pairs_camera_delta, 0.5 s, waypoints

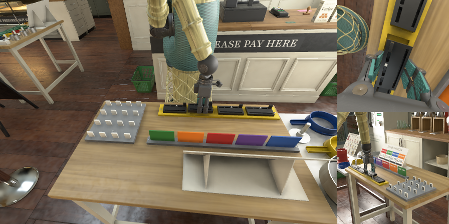R 176 -29 832, 4 74 67, -10 67 -74, 55. Base. Camera 1408, -6 -72 -69

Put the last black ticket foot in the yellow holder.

position x=+0 y=+1 z=+2 rotation rx=-0.1 ry=-0.1 rz=+0.1 grip=-11 | base forward=+0 left=+0 turn_left=+0.0
